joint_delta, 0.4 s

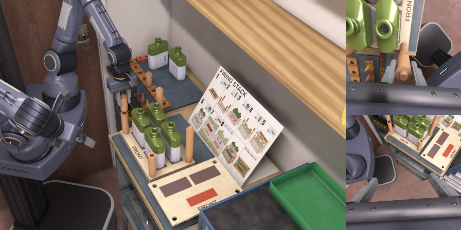R joints -9 -2 -33 81 13 100 -102, 349 -340 440, 10 54 -84, 98 -18 0, 110. L joints -22 18 4 118 -24 55 -9, 352 104 211, 0 0 -100, -77 -63 0, 29. Torso joints 567. Base. Camera 789 -1114 1300, -14 73 -67, 98 20 1

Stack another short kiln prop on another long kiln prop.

L504520493517487463510495 B500500500
